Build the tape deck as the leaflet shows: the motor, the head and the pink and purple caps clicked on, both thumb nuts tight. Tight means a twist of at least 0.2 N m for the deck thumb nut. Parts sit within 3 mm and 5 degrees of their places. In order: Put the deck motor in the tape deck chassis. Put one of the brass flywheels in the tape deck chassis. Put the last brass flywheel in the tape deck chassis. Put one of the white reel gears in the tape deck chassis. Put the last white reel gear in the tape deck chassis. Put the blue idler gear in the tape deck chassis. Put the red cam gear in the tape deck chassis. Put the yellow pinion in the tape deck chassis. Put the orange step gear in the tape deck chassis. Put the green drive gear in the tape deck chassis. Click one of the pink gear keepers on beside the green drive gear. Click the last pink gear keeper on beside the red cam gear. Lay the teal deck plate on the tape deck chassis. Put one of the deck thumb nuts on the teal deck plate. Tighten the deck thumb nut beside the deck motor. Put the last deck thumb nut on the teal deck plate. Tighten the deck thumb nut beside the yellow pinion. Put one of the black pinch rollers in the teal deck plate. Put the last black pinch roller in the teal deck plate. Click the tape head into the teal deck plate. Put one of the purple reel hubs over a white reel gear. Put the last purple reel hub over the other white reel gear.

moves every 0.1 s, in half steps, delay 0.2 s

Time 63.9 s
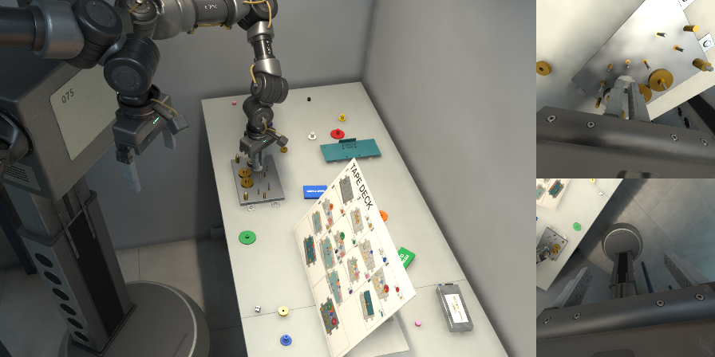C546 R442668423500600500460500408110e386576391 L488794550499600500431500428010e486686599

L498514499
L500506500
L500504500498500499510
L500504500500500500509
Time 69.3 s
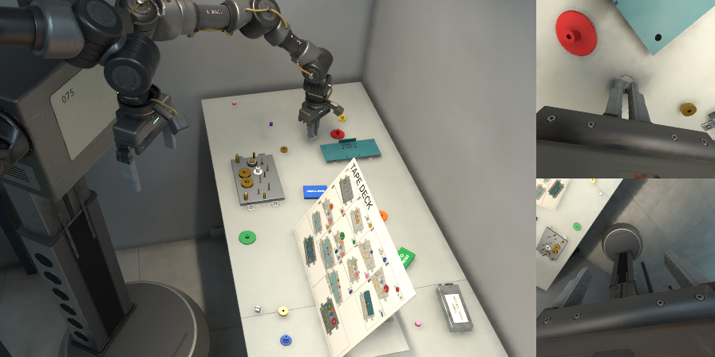C546 R442668423500600500460500408110e386576391 L534800597500600500430500429010e488689596

L458436449
L441456425e482462533
L430482411
L425498402499498502500
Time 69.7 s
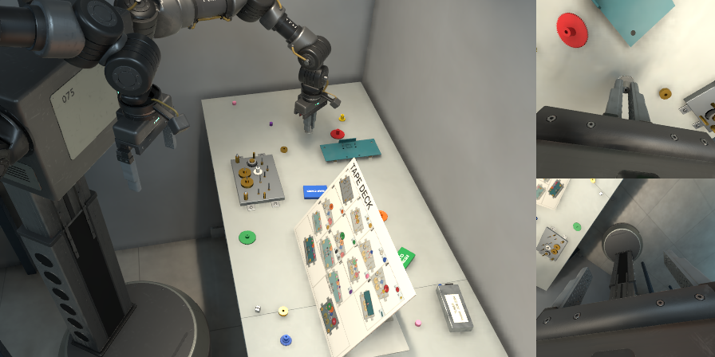C546 R442668424500600500460500408110e386576391 L527787588501600500430501429010e483678606

L424500404
L427498403
L425498402
L422498403
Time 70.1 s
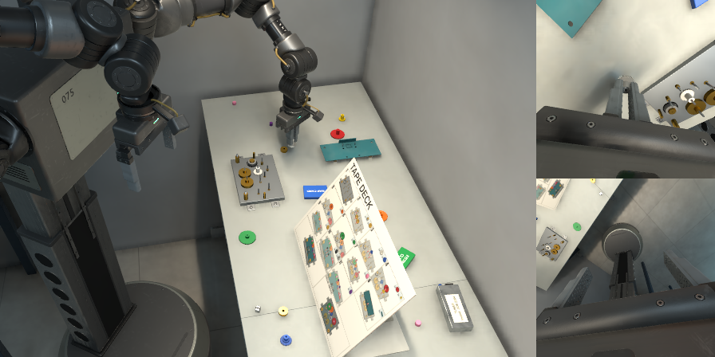C546 R442668423500600500460500408110e386576391 L513786570500600500430500428010e482678606

L424496404e531514459
L434496415
L444498427
L461500448
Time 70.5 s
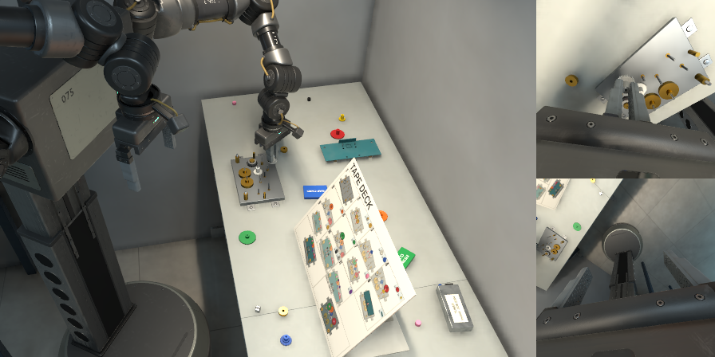C546 R442668424500600500460500408110e386576391 L497786550500600500430500428010e486681601

L475500468
L488500488
hold
L500500500
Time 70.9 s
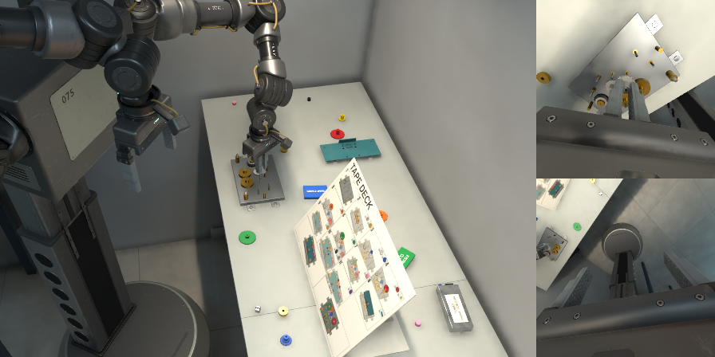C546 R442668423500600500460500408110e386576391 L490786540500600500430500428010e491684593

hold
hold
hold
L500502500
L500506500
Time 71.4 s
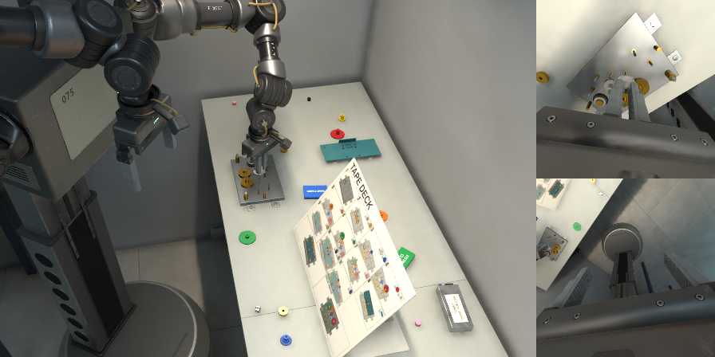C546 R442668423500600500460500408110e386576391 L490786540500600500430500428010e491684593

L500510500
L500512500
L500512500
L498510499
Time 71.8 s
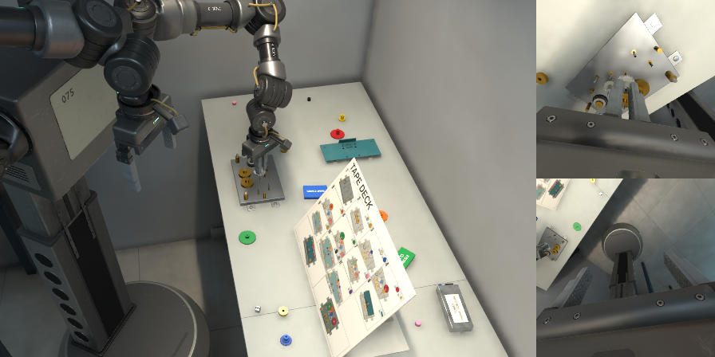C546 R442668423500600500460500408110e386576391 L490787540500600500430500428010e491685592

L500508500
L500506500
hold
hold
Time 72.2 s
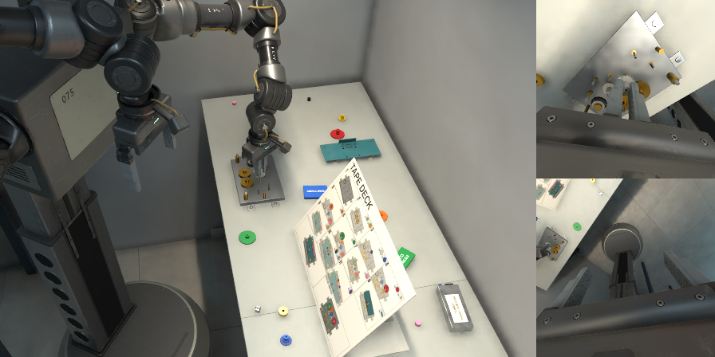C546 R442668423500600500460500408110e386576391 L490789540500600500430500428010e491686592

hold
L500512500
L500526500
L500532500
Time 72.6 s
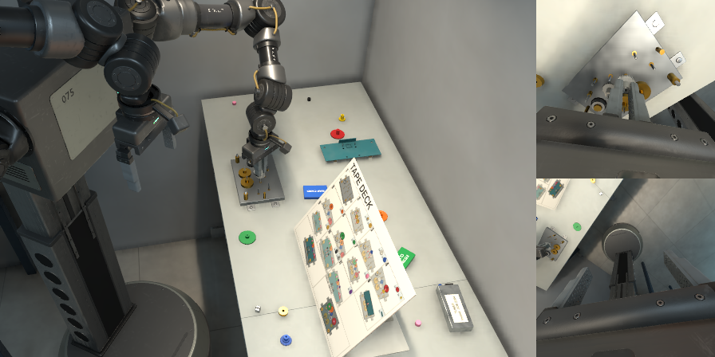C546 R442668423500600500460500408110e386576391 L490790540500600500430500428010e491687592

L500530500
L500524500
L500514500
L500506500
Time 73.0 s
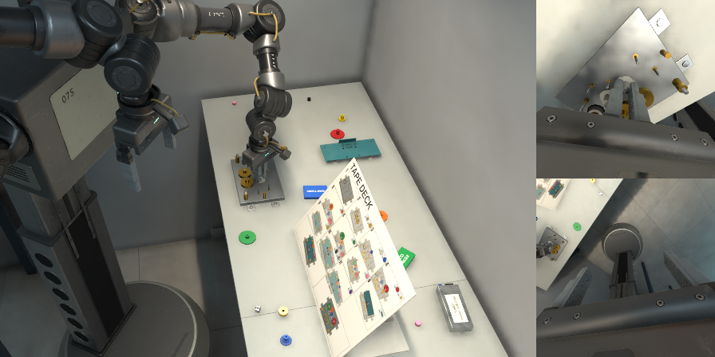C546 R442668423500600500460500408110e386576391 L490797540500600500430500428010e491691590

L500504500500500500510
L500502500500500500509
hold
hold
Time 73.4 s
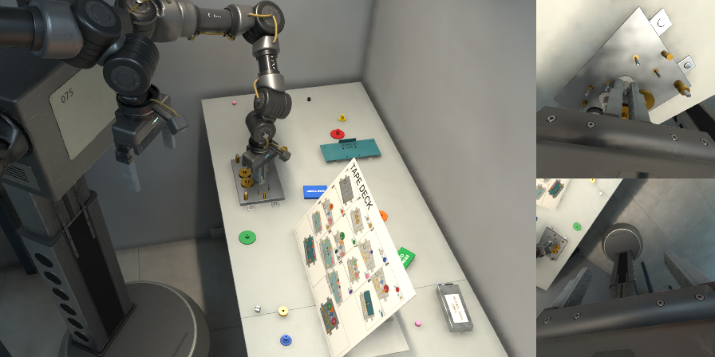C546 R442668423500600500460500408110e386576391 L490797540500600500430500428020e490691590

hold
hold
hold
hold
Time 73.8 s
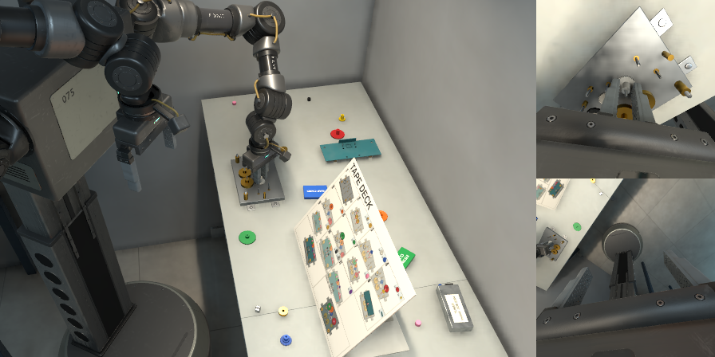C546 R442668423500600500460500408110e386576391 L490797540500600500430500428019e490691590

L500474500
L500448496500500500505
L499430475
L494430448500502500500
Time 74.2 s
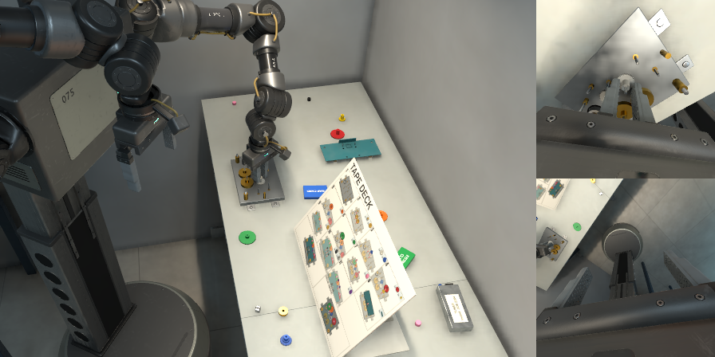C546 R442668423500600500460500408110e386576391 L490794540500600500430500428019e490690591

L492456414500504500500e544490421
L493488390502506501500
L492506378502506501500
L490510378500506500500
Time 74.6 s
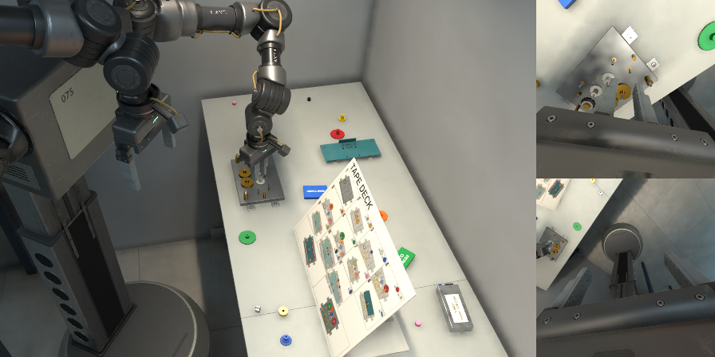C546 R441668424500600500460500408110e386576391 L488783527500600499429500430024e496685584

L488508381500506500500
L488508381500506500500
L489508379e508510373
L489508379500504500500e499510377
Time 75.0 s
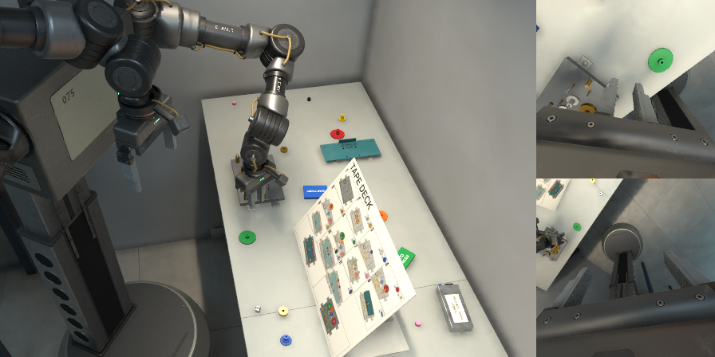C546 R442668423500600500460500408110e386576391 L486785502500600500426500433024e503690558

L491506394500506500500e492508396
L490506409500506500500
L495502437
L497502465
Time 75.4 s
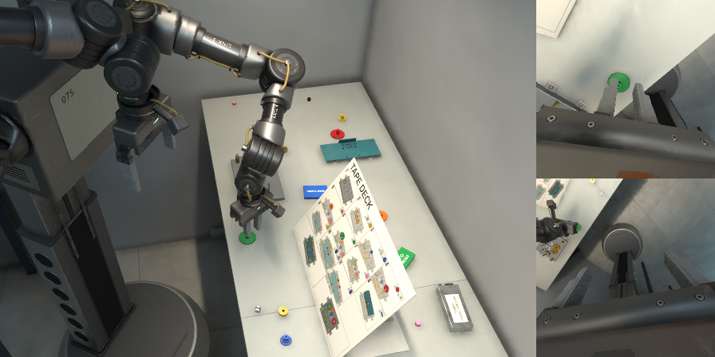C546 R442668423500600500460500408110e386576391 L484786476500600501423500436024e502693528

L498500486
hold
hold
hold
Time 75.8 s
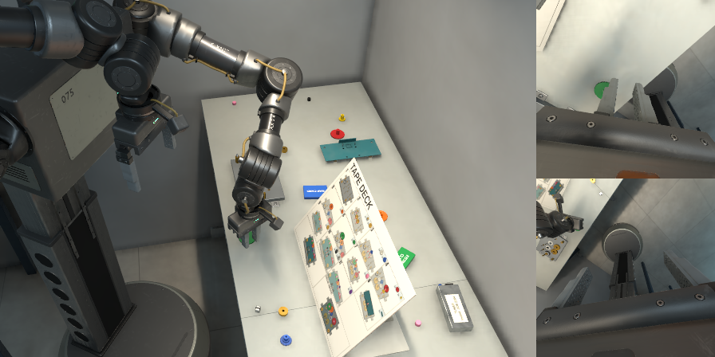C546 R442668424500600500460500408110e386576391 L483786471500600500423500436024e501693523

B501500500
L500500500 B509500497
B524500491
B539499483
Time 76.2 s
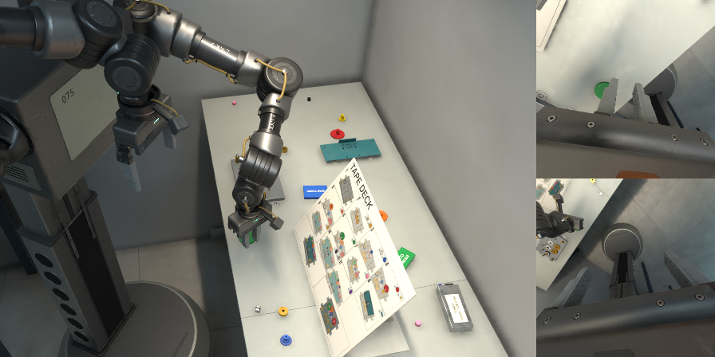C546 R442668423500600500460500408110e386576391 L484786471500600500423500436024e501693523

B550499476
B555498476
L505504494 B553498478
B545499481
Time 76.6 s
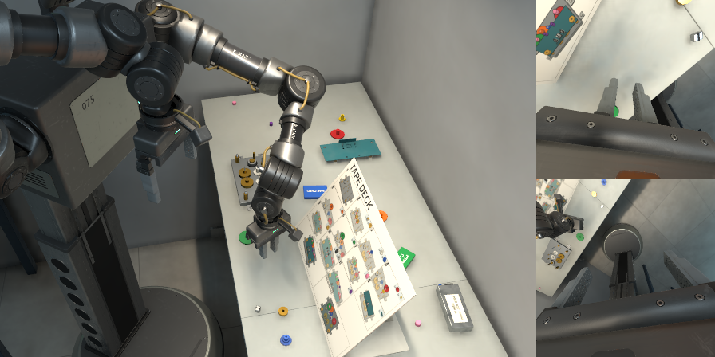C546 R458668412500600500456500410110e400576382 L501787457500600500420500440024e521693509

B530499488
B514499493
hold
hold
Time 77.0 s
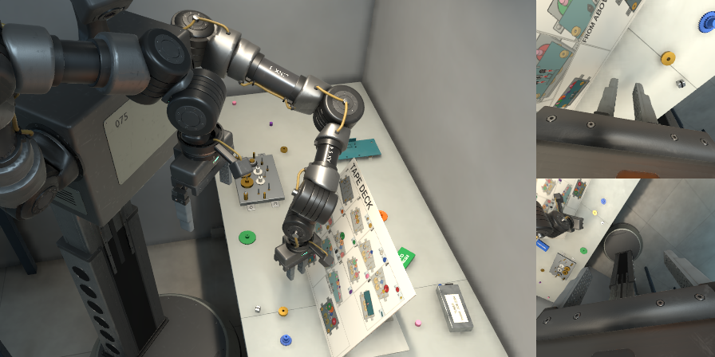C546 R468669401499600501452500412110e408576375 L513787445499600501418500443024e535693496

hold
hold
hold
hold
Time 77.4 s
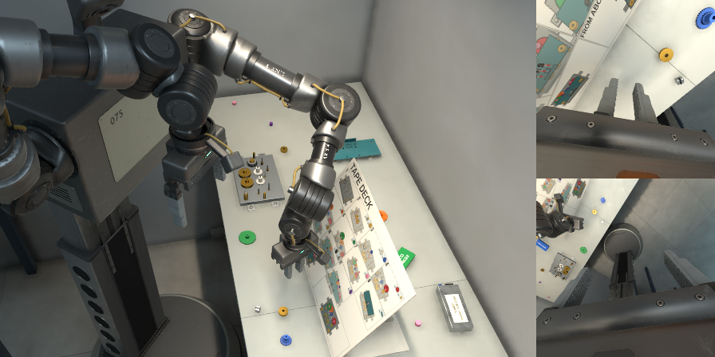C546 R466668403500600500452500412110e407576375 L512786446500600500418500443024e534694497

hold
hold
hold
hold
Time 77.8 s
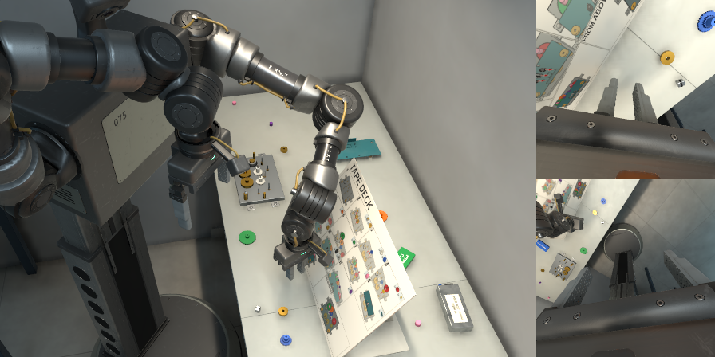C546 R467668402500600500452500412110e408576375 L512787446500600500418500443024e534694497

L498504477
L494508453500502500500
L487510425500504500500
L483512405500506500500
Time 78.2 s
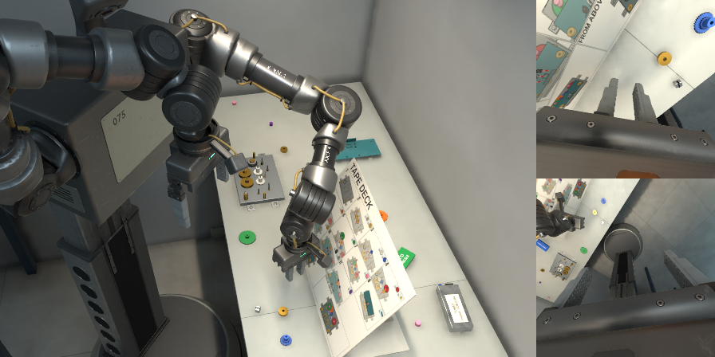C546 R467668403500600500452500412110e408576375 L512787443500600500418500443024e534694496

L480514393500506500500
L481514396500506500500
L485514406
L488510423498504499500
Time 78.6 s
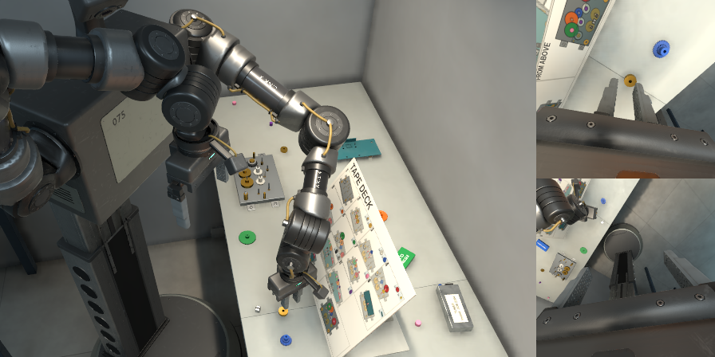C546 R466668403500600500452500412110e408576375 L508790421499600501415500447024e522695473

L490506446
L495504469
L500502487
hold
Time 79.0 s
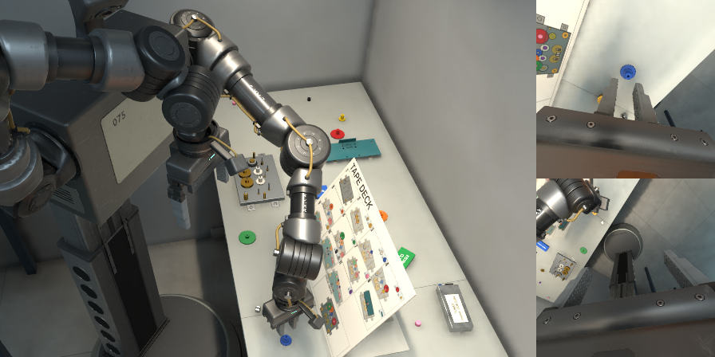C546 R466668402500600500452500412110e408576375 L506792409499600500414500449024e514696463

hold
hold
L502524501
L502544501
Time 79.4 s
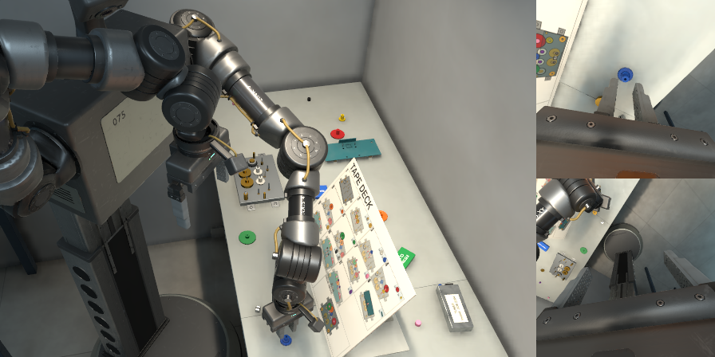C546 R466668403500600500452500412110e408576375 L506792408500600500414500449024e512696462

L499544502
L498528499
L500514500
hold
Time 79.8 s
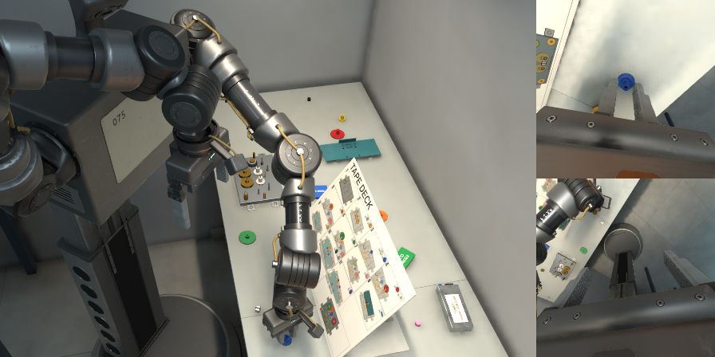C546 R466668403500600500452500412110e408576375 L506799408500600500414500449024e509700461

hold
L500500500500500500476
hold
hold
hold
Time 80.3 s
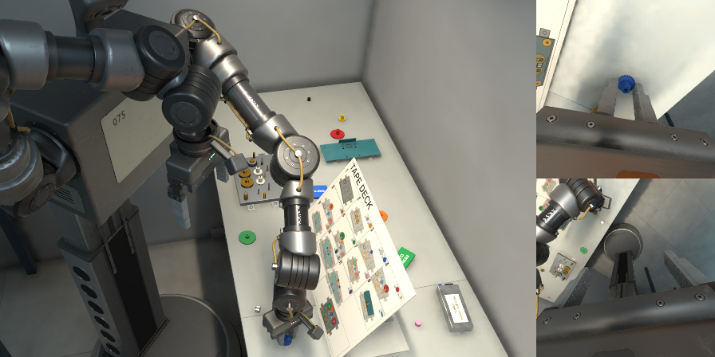C546 R466668403500600500452500412110e408576375 L506801408500600500414500449020e508701461

hold
hold
L500474500
L499448506500502500500
L499436535500510500500
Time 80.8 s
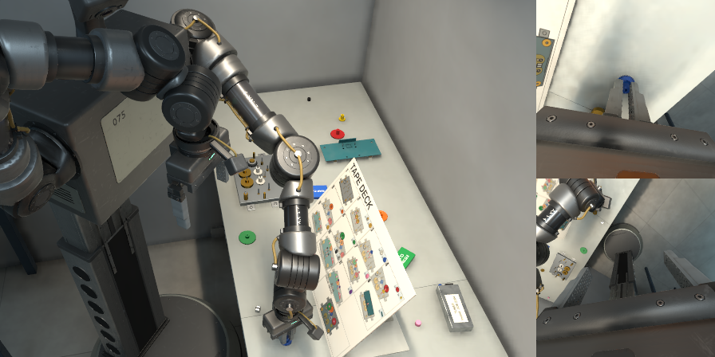C546 R466668403500600500452500412110e408576375 L506800408499600500414500449011e509700461

L496440569500516500500
L494464599502522501500
L492488618502528501500
L492502627502530501500
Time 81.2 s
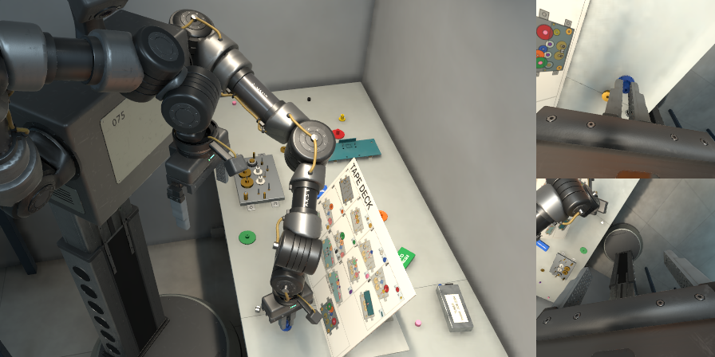C546 R466668402500600500452500412110e408576375 L505788417500600499410500456011e522694473

L491504629502530501500
L490504626501530503500e541496595
L490502626501530503500
L490500626502526501500
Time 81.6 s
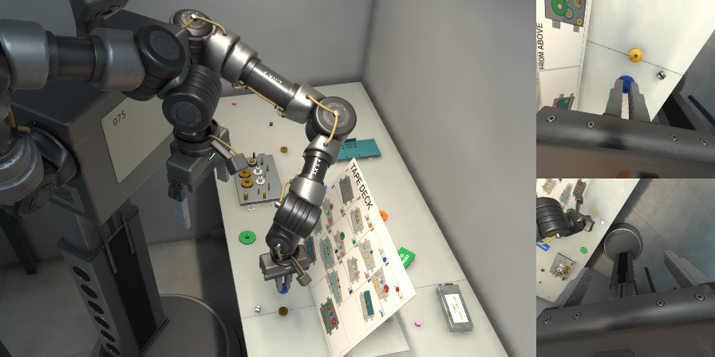C546 R467668403500600500452500412110e408576375 L504788443500600500403500476011e533694493

L491502624500520500500
L491500624500516500500
L492498623502512501500
L491494624502506501500
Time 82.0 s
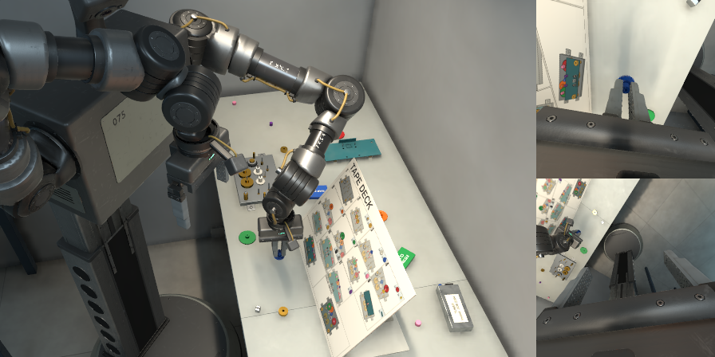C546 R466668403500600500452500412110e408576375 L502788470500600500400500493011e538693515

L493494625
L493492625500496500500e487484633
L491492624500492500500e477478635
L489492625500490500500e461476646
